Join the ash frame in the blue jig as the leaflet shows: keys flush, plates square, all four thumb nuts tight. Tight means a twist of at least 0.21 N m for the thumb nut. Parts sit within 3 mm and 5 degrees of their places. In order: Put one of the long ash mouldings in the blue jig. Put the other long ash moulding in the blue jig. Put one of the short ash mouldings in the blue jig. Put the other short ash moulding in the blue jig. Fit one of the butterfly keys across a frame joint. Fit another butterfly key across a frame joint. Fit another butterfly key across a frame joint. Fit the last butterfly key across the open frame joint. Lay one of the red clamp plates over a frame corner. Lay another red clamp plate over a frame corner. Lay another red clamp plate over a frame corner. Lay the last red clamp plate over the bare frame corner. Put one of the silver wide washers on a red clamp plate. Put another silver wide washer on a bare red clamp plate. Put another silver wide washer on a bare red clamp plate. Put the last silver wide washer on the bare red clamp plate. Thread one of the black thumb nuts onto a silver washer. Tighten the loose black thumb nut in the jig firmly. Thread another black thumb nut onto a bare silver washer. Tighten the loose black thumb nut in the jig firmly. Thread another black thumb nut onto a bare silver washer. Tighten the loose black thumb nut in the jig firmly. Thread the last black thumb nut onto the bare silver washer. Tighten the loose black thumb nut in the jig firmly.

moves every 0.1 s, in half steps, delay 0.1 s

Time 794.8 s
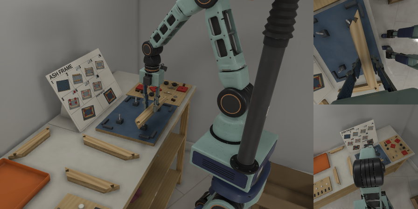C530 R502661529500600499592499462035e545528485

R543522547
R523534525
R509544511
R502546504
R500544500
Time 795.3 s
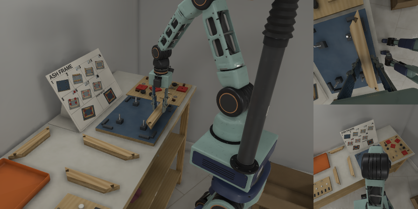C530 R508671537500600499593499464035e542532493

R500526500
hold
hold
hold
hold
R497502499
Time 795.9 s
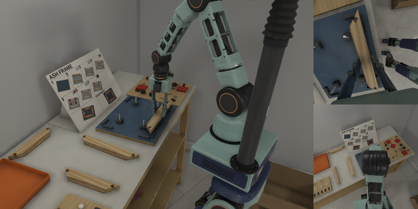C530 R508674537500600500593500464035e540534495

R496508500498500501500
R496512500
R498516501
R500518500
R500516500
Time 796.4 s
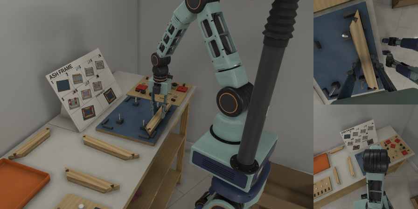C530 R507678537500600499593500464035e539536497

R500512500
R500508500
R500504500
hold
hold
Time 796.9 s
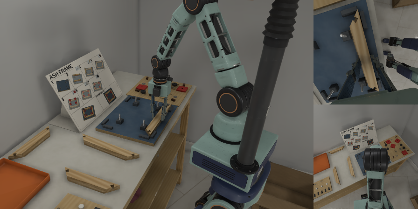C530 R507680537500600499593500464035e538537498

R500502500500500500515
hold
hold
hold
hold
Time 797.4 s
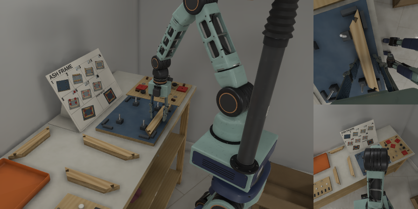C530 R507680537500600499593500464050e538537499

hold
R500482500
R500448500
R482434482500516500497
R447442451500544500500e493476436
R417464426500566500500e468488433
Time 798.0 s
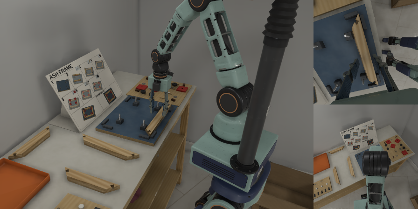C530 R505669534499600499589500455048e540531489

R404484414499578498500
R403498413499582498500
R398500410500586500500
R401500409498586501500
R402500411498584501500
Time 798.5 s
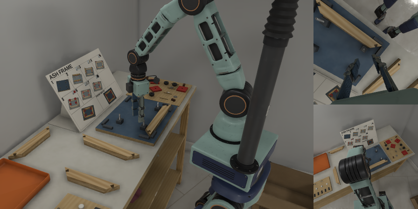C530 R478666509500600500534500406047e527533473

R406502414500580500500
R410506418501576502500
R424514432499566503500e455532449
R445524451499548503500
R465534469499530503500
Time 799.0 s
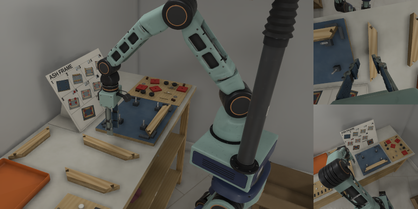C530 R455668487500600500465500406047e514541458

R482542484499516503500
R491536495500506500500
R497518499500502500500
hold
hold
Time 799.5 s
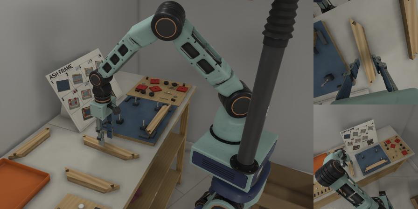C530 R452676484500600500455500411047e510546457

hold
R503516501
R504532500
R504538498
R502534499
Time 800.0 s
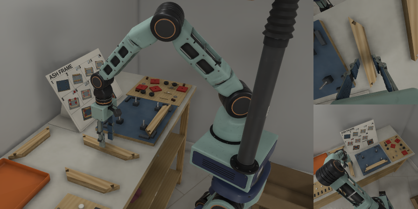C530 R452681484500600500455500411047e507548458

R500520500
R498506501500500500479
hold
hold
hold
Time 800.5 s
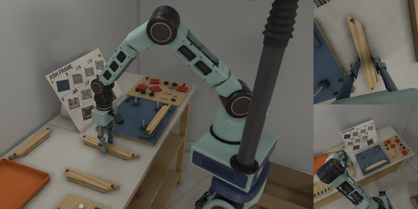C530 R452684484500600500455500411036e506549458

hold
hold
R500496500
R502468499
R501432502
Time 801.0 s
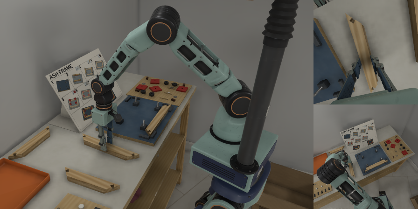C530 R453682484500600500455500411035e508548458

R502402510500492500500
R504394524500478500500
R509422557500452500500
R513464590499426498500e513492553
R513488605499412498500
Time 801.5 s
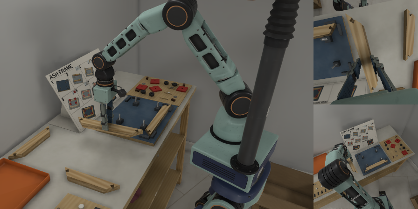C530 R454661496500600500489500401035e518539465

R513496605500412500500
R515498604501412502500
R514500602502412499500
R515500604502412499500
R515500609500414500500
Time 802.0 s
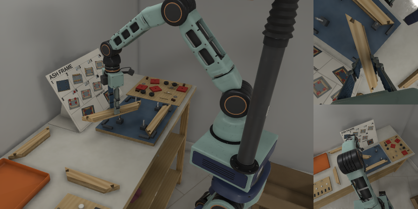C530 R457660525501600499568499426035e519542485

R517500614501424502500
R516502612501440502500
R512510597501464502500
R509520574e489534537
R505534543e485528521
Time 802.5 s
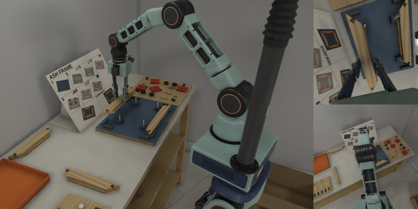C530 R460663553500600498593499464035e519552502

R502544516
R500548506
R501546502502500499500
R500526500
hold
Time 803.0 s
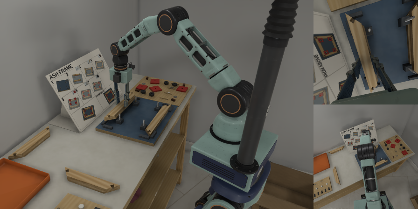C530 R461674555500600499593499464035e516557505

R500498500
hold
hold
R497500499498500501500
R494502500496500502500
R496506502
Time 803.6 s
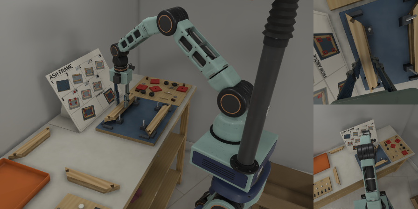C530 R460674555500600498593500464035e516558506

R498508501
R499512498
R499514498
R500516500
R500516500
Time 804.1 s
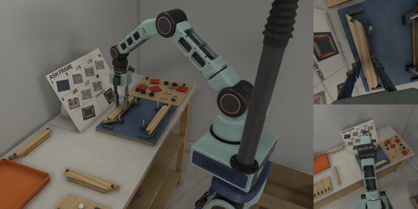C530 R460678555500600498593499464035e515560507

R500514500
R500510500
hold
hold
R500504500500500500515
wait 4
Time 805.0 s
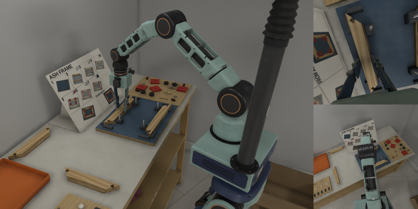C530 R460680555500600498593500464035e514560507

hold
hold
hold
R500482500
R500454500
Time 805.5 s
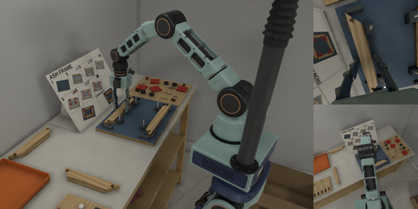C530 R460679555500600498593500464050e515560507

R488436481500508504480
R468438448500524511500
R447458420501538513500
R436480403500546515500
R433496396497550519500
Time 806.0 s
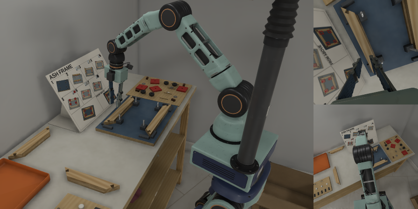C530 R450666539490599500580508441030e517549495

R434500398495550519500e488478436
R431500397493548520500e486484434
R429500393491548521500
R432498394490550522500
R434498398489550520500
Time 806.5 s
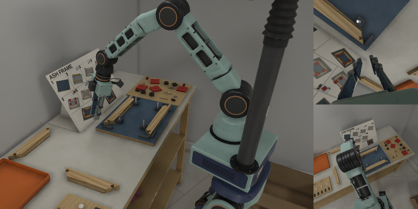C530 R432666510472596503541515410030e514544477

R427498398487548521500
R419500404487544521500
R408500425486538519500
R393498456489530515500
R378498483490524513500e443566472
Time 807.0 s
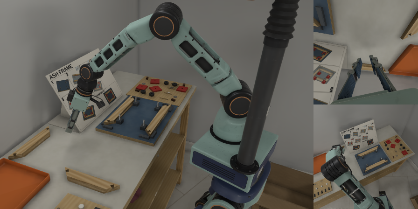C530 R408666488458591506501507400030e505550462

R374500500493518509500e437582485
R380504509495512509500e439590499
R385508511495510509500
R409514510494510507500
R436522507496508506500
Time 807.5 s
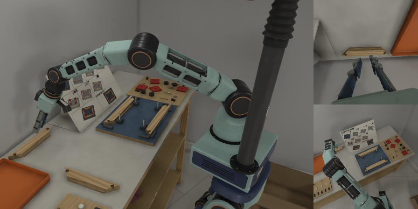C530 R377668488454589506487500401030e489576461

R459532506
R477542507500502504500
R490534506
R496516502
hold
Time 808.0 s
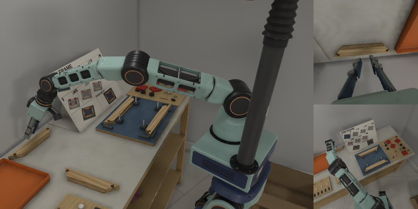C530 R371676489452587506485499401030e486587463

hold
hold
R502504504500500500482
R504506505
hold
hold
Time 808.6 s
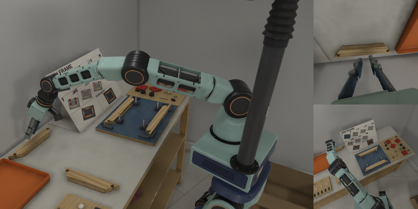C530 R371677489452587506485499401016e486586463

hold
R500502500
R500510500
R501518502
R501520502
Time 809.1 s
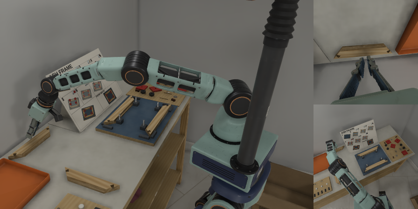C530 R372679489452587507485499401012e485588463

R500518500
R499520498
R500520500
R500512500
hold
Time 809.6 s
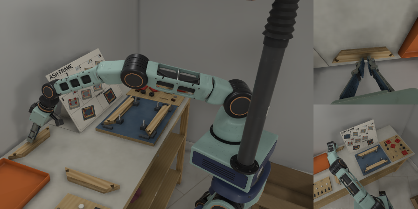C530 R372682489451587507485499401012e485590463

R510508498
R521508493
R527508491
R526508489
R525508487
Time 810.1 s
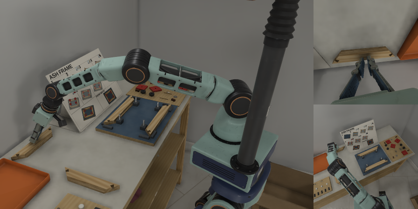C530 R376682488451587507485499401012e487583462

R527508487
R526508489
R526508489
R527508491
R528508488498500496500
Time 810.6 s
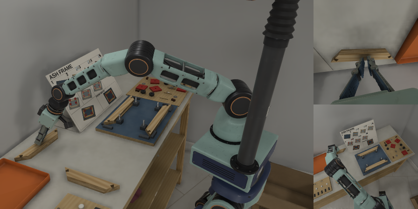C530 R383682485451587507485499401012e489576460

R528508488
R528508488
R528508488
R528508488
R527508487
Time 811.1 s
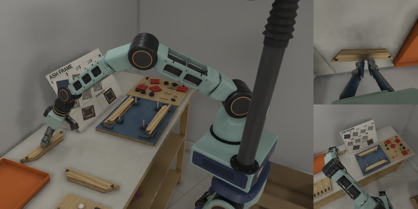C530 R389682483451587507485499401012e492569459

R527508487
R527508487
R526508489
R528508488
R528508488
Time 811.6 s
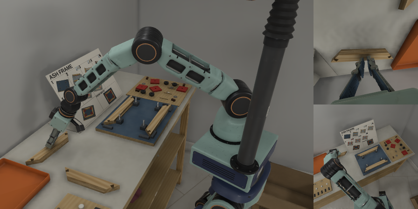C530 R396682480451587507485499401012e495564458

R528508488
R526508489
R528508488
R526508489
R518510492
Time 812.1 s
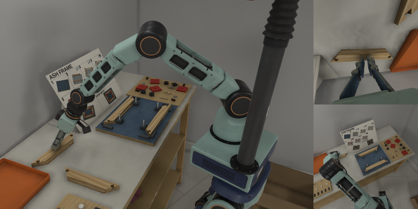C530 R402682477451587507485499401012e498560458

R509508496
R504496498
R504484498499500498534
R498472501
R498474501
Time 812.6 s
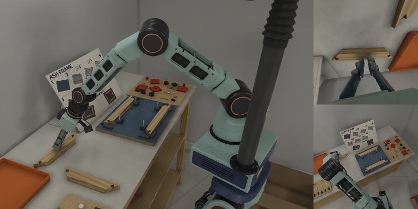C530 R403679477452587506485499401024e500557457

R498484501
hold
hold
hold
R498500501486526493500
R498500501471552488500e485524454
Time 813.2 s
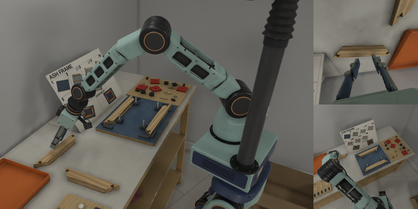C530 R403677477453588506482498402046e500558455

R497498497466568486500
R499500498465578484500
R497500499466582482500
R498500501470584480500
R498500501474586480500
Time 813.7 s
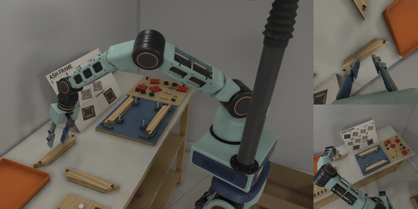C530 R403677477472596504422480441046e494569445

R500500500477586481500
R500500500481588480500
R499500503485586480500
R498502501490578480500
R500502500493566483500
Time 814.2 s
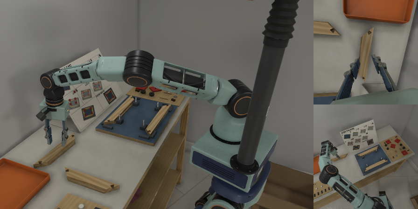C530 R402676478494600501402494521046e486586450

R502502499498538490500
hold
hold
hold
R497516503498500501500
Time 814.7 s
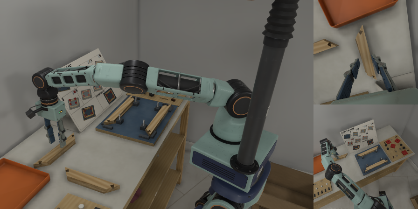C530 R403677477501600500410501543046e485590453

R497530503
R497538503
R498532501
R500520500
R500508500501500502481
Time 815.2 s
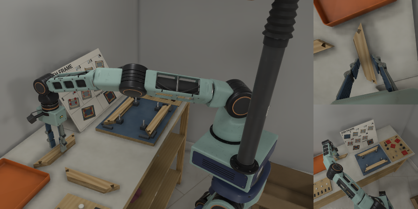C530 R402684478501600499410501543046e484595454

hold
hold
hold
hold
hold
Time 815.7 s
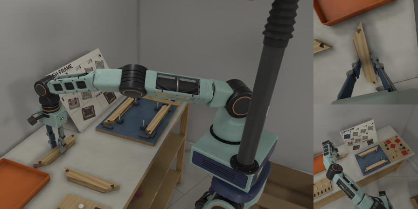C530 R402685478500600499410500543035e484594453

R500494500
R500466500
R503432501
R508402503500494500500e511452495
R520396511499484498500e519440494
